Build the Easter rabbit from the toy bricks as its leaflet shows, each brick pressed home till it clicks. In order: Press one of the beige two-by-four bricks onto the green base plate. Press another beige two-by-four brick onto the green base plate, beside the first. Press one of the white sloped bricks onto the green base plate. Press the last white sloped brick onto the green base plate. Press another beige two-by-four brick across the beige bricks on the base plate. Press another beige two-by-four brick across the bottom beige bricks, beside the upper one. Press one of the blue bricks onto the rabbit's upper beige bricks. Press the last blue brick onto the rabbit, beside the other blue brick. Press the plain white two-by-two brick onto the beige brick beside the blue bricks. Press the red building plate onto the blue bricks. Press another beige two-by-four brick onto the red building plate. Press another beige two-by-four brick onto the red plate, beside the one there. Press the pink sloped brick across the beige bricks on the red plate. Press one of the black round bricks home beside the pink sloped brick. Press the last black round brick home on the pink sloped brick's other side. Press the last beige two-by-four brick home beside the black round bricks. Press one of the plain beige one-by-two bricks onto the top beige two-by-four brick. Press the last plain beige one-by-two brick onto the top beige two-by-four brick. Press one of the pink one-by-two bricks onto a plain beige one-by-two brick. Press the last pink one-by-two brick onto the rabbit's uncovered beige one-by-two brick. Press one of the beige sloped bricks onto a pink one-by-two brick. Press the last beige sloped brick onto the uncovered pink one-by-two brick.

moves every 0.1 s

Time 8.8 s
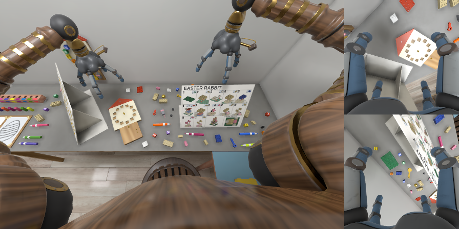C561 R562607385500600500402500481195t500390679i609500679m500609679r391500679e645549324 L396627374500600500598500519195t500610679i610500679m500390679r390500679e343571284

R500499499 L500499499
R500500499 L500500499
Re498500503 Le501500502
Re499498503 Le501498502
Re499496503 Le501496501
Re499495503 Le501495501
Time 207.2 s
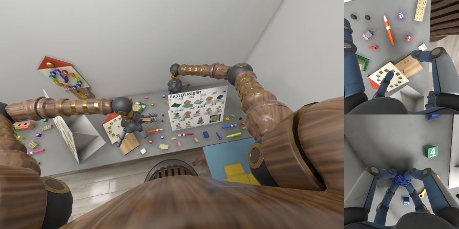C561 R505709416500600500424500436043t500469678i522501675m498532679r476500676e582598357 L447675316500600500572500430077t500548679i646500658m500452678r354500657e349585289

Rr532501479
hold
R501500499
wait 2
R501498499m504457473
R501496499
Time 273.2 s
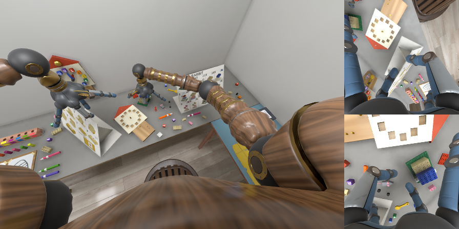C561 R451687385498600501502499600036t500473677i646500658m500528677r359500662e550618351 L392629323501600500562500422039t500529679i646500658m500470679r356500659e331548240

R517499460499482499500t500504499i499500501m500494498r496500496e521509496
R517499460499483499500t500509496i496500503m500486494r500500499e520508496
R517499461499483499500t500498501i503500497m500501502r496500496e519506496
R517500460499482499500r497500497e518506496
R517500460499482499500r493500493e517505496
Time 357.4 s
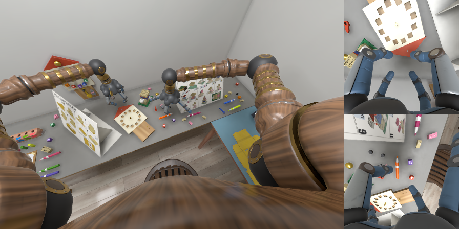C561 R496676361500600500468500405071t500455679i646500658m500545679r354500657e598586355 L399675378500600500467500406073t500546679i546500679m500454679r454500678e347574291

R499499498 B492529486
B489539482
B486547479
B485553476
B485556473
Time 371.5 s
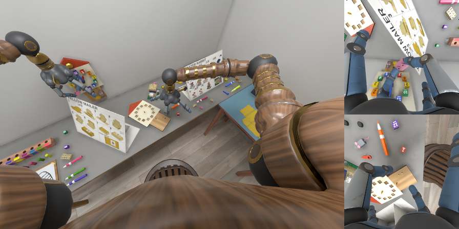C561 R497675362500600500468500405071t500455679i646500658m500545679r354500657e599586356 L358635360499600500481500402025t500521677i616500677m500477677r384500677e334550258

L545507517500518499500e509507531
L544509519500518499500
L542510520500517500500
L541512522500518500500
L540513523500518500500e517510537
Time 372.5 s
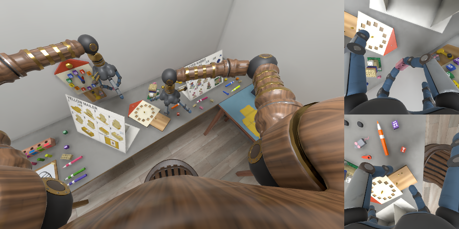C561 R497675362500600500468500405071t500455679i646500658m500545679r354500657e599585356 L401651387499600499422499438025t500521677i616500677m500477677r384500677e350560295

L537515526501518500500e529514535
L537515525501518500500e530513533
L537516524501517500500e533516534
L537516525500517500500e536515533
L536515526501518500500e537514531
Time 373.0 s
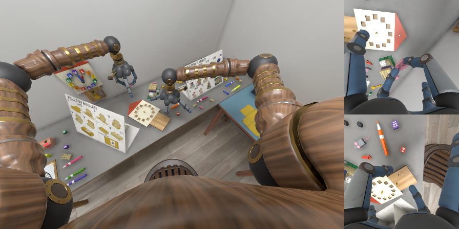C561 R496675361500600500468500405071t500455679i646500658m500545679r354500657e599586355 L421660402499600499405499469025t500521677i616500677m500477677r384500677e367568313

L536514526501518500500e538513528
L537517524501518500500e541516528
L537516525501518500500e544516527
L536516526501517500500e546515524
L535516525501514500500e548515522
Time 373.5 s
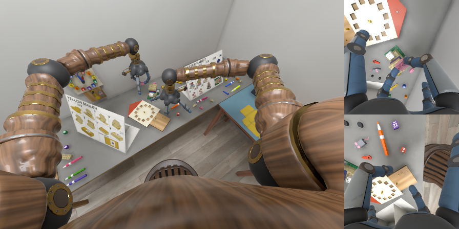C561 R496675361500600500468500405071t500455679i646500658m500545679r354500657e599585355 L439669416499600498400499500025t500521677i616500677m500477677r384500677e389575328

L532515523502510501500
L528515520502507500500
L524514517501504500500
L519514513
L514513510502500500500
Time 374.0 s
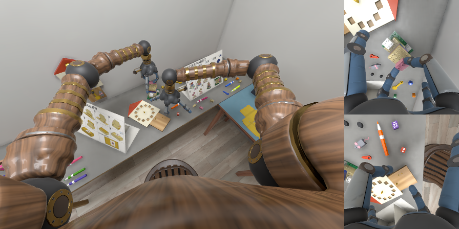C561 R496676361500600500468500405071t500455679i646500658m500545679r354500657e599586355 L454678427499600498401499512025t500521677i616500677m500477677r384500677e411582336

L507513505
L501512500501500500500
L498507498
hold
hold
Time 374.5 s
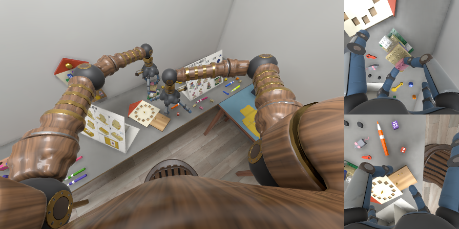C561 R496676361500600500468500405071t500455679i646500658m500545679r354500657e599586355 L456683429499600499401499513025t500521677i616500677m500477677r384500677e415586336

L500498499
hold
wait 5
L499499498
L498500497
hold
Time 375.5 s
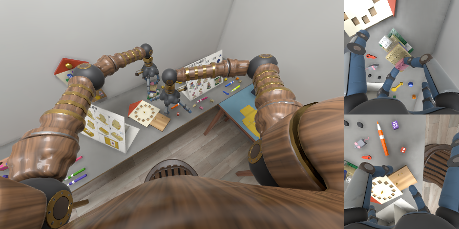C561 R496676361500600500468500405071t500455679i646500658m500545679r354500657e599586355 L455683429499600500401499512025t500521677i616500677m500477677r384500677e414586336

L499499498
hold
hold
L499501497
L499504497500501499500
L499504497
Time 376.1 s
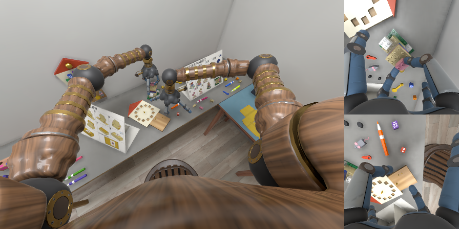C561 R496676361500600500468500405071t500455679i646500658m500545679r354500657e599586355 L455685428499600499401499513025t500521677i616500677m500477677r384500677e414586336

L499503498e508501502
L500502498
L500501498
L500502498
L499502499
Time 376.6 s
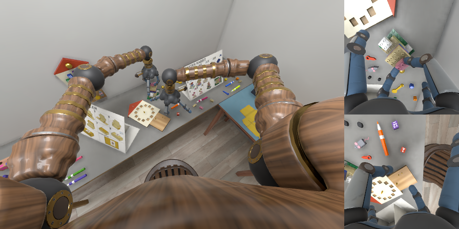C561 R496675361500600500468500405071t500455679i646500658m500545679r354500657e599585355 L455686428499600500401499513024t500521677i616500677m500477677r384500677e414586336

L499503498
L499504498
L500505498
hold
L500506498
hold
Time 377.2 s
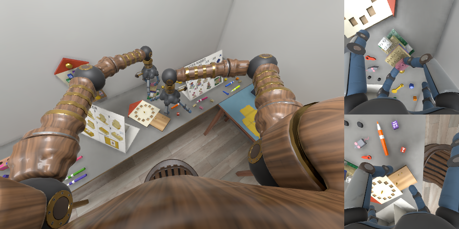C561 R496675362500600500468500405071t500455679i646500658m500545679r354500657e599586356 L455686429500600500401500513024t500521677i616500677m500477677r384500677e415587337

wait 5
L500503498
L500501498
L500498498
L500496498
L500496498
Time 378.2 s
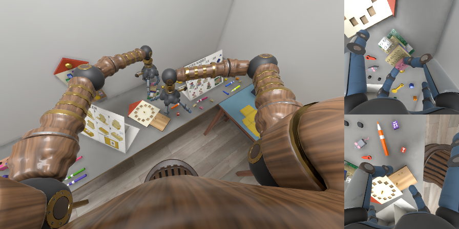C561 R496675361500600500468500405071t500455679i646500658m500545679r354500657e599585355 L456686428499600500401500513024t500521677i616500677m500477677r384500677e414586336

L500496498
hold
L500500499
L500501499
L500502498
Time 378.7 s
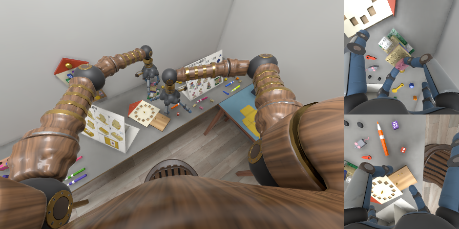C561 R496675361500600500468500405071t500455679i646500658m500545679r354500657e599585355 L456686428499600499401499513024t500521677i616500677m500477677r384500677e415586336

L499502498
L499502498
L500502498
L500503498
L499504498i499500500m502536476
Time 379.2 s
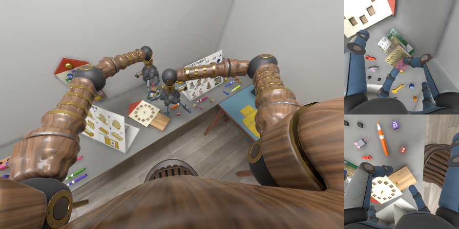C561 R496675361500600500468500405071t500455679i646500658m500545679r354500657e599586356 L456687428499600500401499513024t500521677i616500677m500477677r384500677e415587336

L499505498
L499505498
L500505498
hold
hold
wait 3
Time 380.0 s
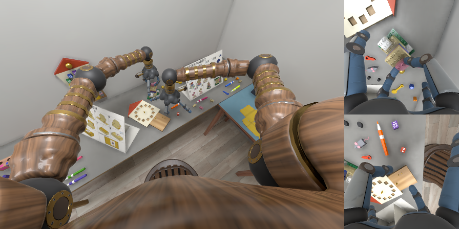C561 R496675362500600500468500405071t500455679i646500658m500545679r354500657e598586356 L456687429499600500401499513024t500521677i615500677m500477677r384500677e415587336

L499505498
L499506498
L500507498
Lm500536475
L500508498
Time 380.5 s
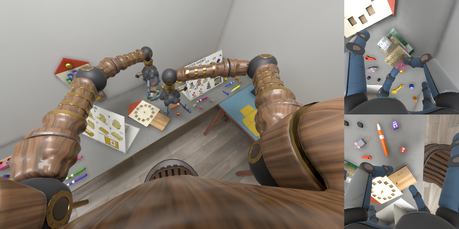C561 R496675362500600500468500405071t500455679i646500658m500545679r354500657e598586356 L455687429499600500401499513024t500521677i615500677m500477677r384500677e416588337

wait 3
L499508498
hold
hold
L500509498
L500510498
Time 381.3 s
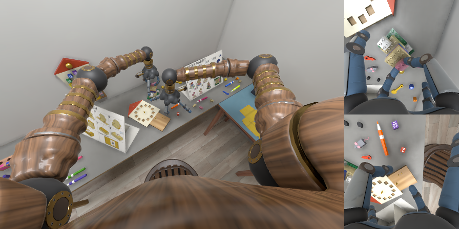C561 R496675362500600500468500405071t500455679i646500658m500545679r354500657e598586356 L455687429499600500401499513024t500521677i615500677m500477677r384500677e417588337

L500511498
hold
L500512497
hold
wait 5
L499505496
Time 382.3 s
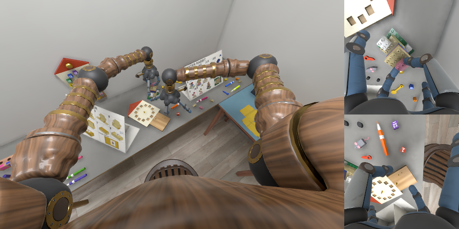C561 R496675362500600500468500405071t500455679i646500658m500545679r354500657e598586356 L455688430499600500401499513024t500521677i615500677m500477677r384500677e417588337

L499500496t500481489m500529483
L499499496t500493496m500510495
Lt500500499m500499500
L500499497t500501500m500499500
Lt500501500m500499500
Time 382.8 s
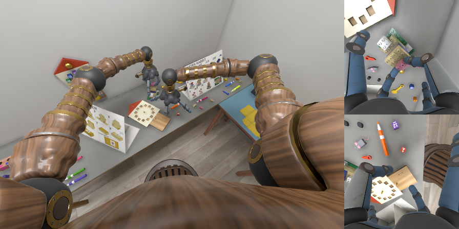C561 R496675361500600500468500405071t500455679i646500658m500545679r354500657e599585355 L456687428499600499401499513029t500524678i615500677m500475677r384500677e415588336

Lt500501500m500499500
Lt500501499
Lm500499500
hold
Lm500499500
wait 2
R501500498 L499498498
R506500494 L499491498
R513499489 L499484498t500502502i531500480m500499502r470500480e502490503
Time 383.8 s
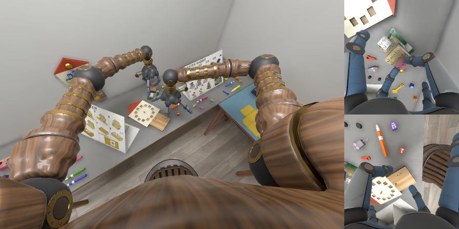C561 R499675360500600500468500405071t500455679i646500658m500545679r354500657e600586355 L456685428499600500401499513032t500525677i616500677m500474677r383500677e415587336

R519499485 L500479498501498500500t500500502m500501501e498488502
R523499482 L500479497502495500500t500499502m500503501
R524499482 L499486497503490499500t500496500m500504500
R522499483 L499494497504485498500t500498499i502500498m500503499
R519499485 L499498497505483498500t500489495i496500504m500515493r503500503
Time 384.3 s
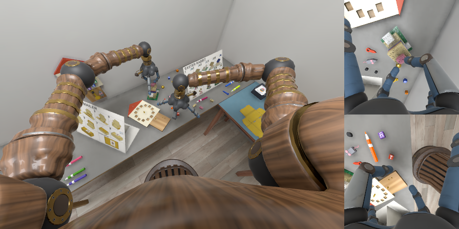C561 R511675351499600501468500405071t500455679i646500658m500545679r354500657e612585349 L455678428500600505400500495026t500522678i646500658m500477678r355500658e407581335

R517500487 L499498497505483498500t500498500i500500501m500503499r499500500
R514500489 L499498496505483497500t500493497i496500504m500511495r504500504e489498497
R510499491 L499498497505483497500t500505503i502500498m500494504r498500499
R505499494 L498498497505483497500i502500498
L499499496505483496500
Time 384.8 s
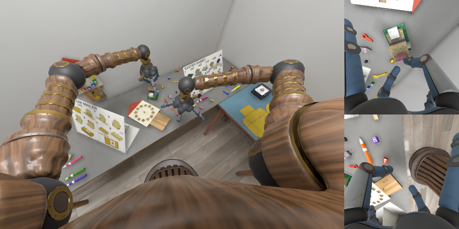C561 R517675347499600500468500405071t500455679i646500658m500545679r354500657e619584345 L455677427501599516408507462022t500521679i643500660m500480678r355500659e398580332

L499499496505483496500i503500497
L499499496505484496500
L499499496505484495500
L500499496505483494500i504500496e491502496
L499499497505483494500e492502496
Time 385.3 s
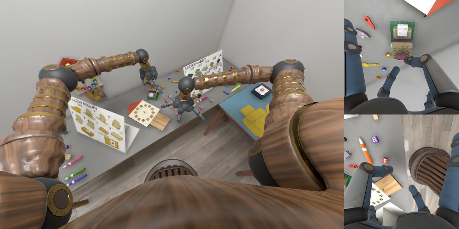C561 R517675347500600500468500405071t500455679i646500658m500545679r354500657e619584345 L456677426503597526426520436024t500522679i643500660m500478679r355500659e391581329

L499499497505484495500
L499500496505484494500
L500501496505484493500i503500497
L499501496504484493500
L499500496504485493500i503500497
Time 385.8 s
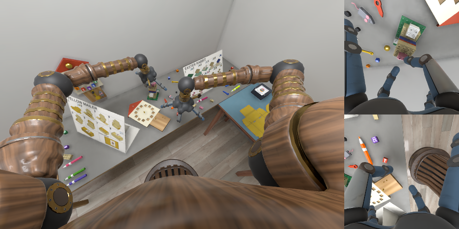C561 R517675347500600500468500405071t500455679i646500658m500545679r354500657e619585345 L455678425504594535450532420024t500522679i643500661m500478679r355500659e385585324

L500500497505485493500
L500501497505484492500e493510493
L500501497504484492500i503500497
L498501497504486492500
L499505497504489494500
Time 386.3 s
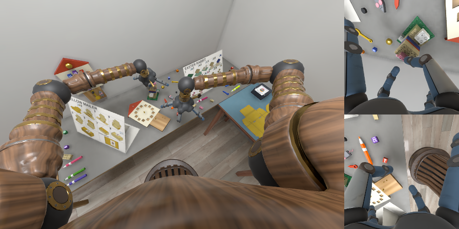C561 R517675347500600500468500405071t500455679i646500658m500545679r354500657e619585345 L455678425506590544481544412024t500522679i641500662m500478679r355500659e380591320

L500507498502493496500i503500497
L500505498501497498500
L499501499i503500497
Li503500497
L500499498500500500500i506500494
hold
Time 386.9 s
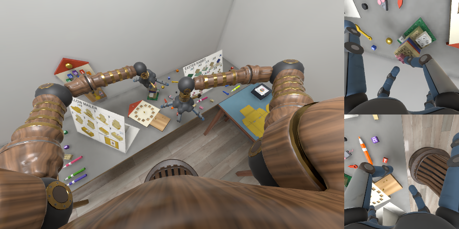C561 R517675347500600500468500405071t500455679i646500658m500545679r354500657e619585345 L455681424506588547489547412024t500522679i639500664m500478679r355500659e380595318

hold
hold
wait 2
L500504499
L499508499
L499509498
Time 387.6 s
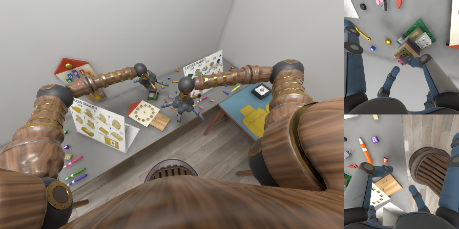C561 R517675347500600500468500405071t500455679i646500658m500545679r354500657e619585345 L455682424506588546489547412024t500522679i640500663m500478679r355500659e380596318

L499507498
L500504499
L500502499
L499503499
L499505499
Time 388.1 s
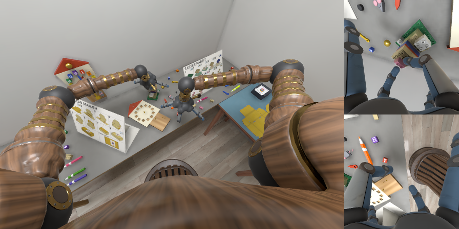C561 R517675347500600500468500405071t500455679i646500658m500545679r354500657e619585345 L455686424506588547489547412021t500519678i640500663m500478679r355500659e381598318

L499506499
L500507499t500505502e504502502
L500507499t500507503
L500507499t500509505
Lt500511506
Lt500513506
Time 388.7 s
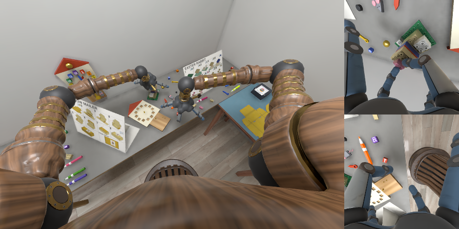C561 R517675348500600500468500405071t500455679i646500658m500545679r354500657e619585346 L455687425506588547489547413018t500515675i640500663m500478679r355500659e381598319

Lt500514507
Lt500516507m501500500
L500507499t500517508
Lt500518508
Lt500520509
Lt500521509
Lt500522509
L500508499t500523510
L500509500t500525510
L500511500t500526510
L500513500t500526510
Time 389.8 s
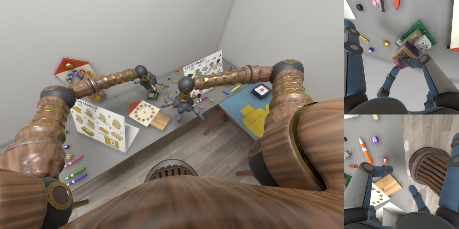C561 R517675348500600500468500405071t500455679i646500658m500545679r354500657e619585346 L455686425506588546488547412020t500517676i640500663m501478679r355500659e381598319

L500514500t500528510m499500500
L500515500t500529511
Lt500530511
Lt500531512
Lt500532512
Lt500533512
hold
Lt500534512
Lt500535512
hold
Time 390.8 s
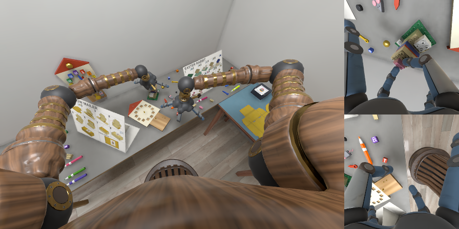C561 R517675348500600500468500405071t500455679i646500658m500545679r354500657e619585347 L455686426506589546488546412020t500518676i640500663m500478679r355500659e382598320

L500515500t500535512
Lt500535512
L500516499t500535512
L499516498t500536512
L499516498
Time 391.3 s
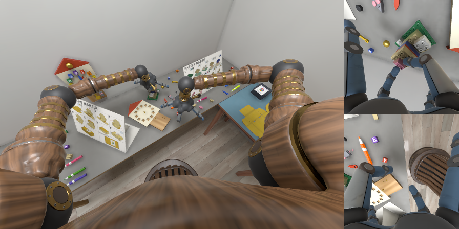C561 R517675348500600500468500405071t500455679i646500658m500545679r354500657e619585347 L455686426506589546488546412021t500518676i640500663m500478679r355500659e381598320

L499516498
L499517497
Lt500537513
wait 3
Lt500539512
hold
hold
L499517499498500500500t500540512
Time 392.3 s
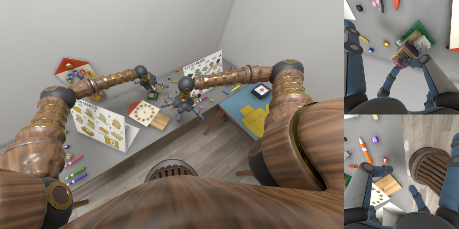C561 R517675348500600500468500405071t500455679i646500658m500545679r354500657e619585347 L455686425506588546488547412020t500517676i640500663m500478679r355500659e381598319

L500517500496500501500
L500517500495500501500
L500517500495500501500t500540512
L499518499495500500500
L499518499496500500500
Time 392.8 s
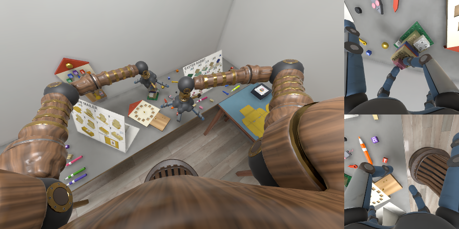C561 R517675348500600500468500405071t500455679i646500658m500545679r354500657e618585347 L455686426505593537488538408022t500519677i640500663m500478679r355500659e385596323

hold
Lm501500501
L499518497500499500500
Le504506500
Lm500499500
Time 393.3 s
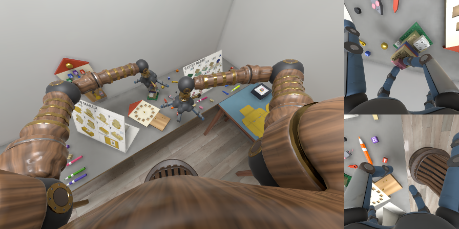C561 R517675348500600500468500405071t500455679i646500658m500545679r354500657e619585347 L455686426504594535488535407022t500520677i640500663m500479679r355500659e387595324

Lt500537511
hold
hold
L499518497498500500500
L499518498496500500500
L499518498495500501500t500536512
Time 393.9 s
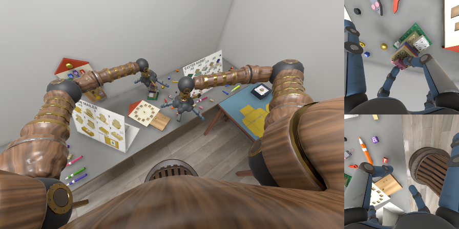C561 R517675348500600500468500405071t500455679i646500658m500545679r354500657e619585347 L455686426504595532488532406022t500520677i640500663m500478678r355500659e388594325

L499519497495500501500t500536511
L499519497495500500500
L499519496495500500500m500498501
Lt500534510
Lt500533510
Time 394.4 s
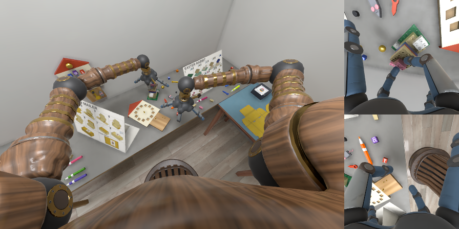C561 R517675348500600500468500405071t500455679i646500658m500545679r354500657e618585346 L455687427503597523487523404024t500522678i640500663m500478678r355500659e393593328

L499519495500500500500t500532510m500499501
hold
Lt500531510
Lm500500501
Lt500530510
hold
L499518495t500529510m500500501
L499514496
L499509496t500528510
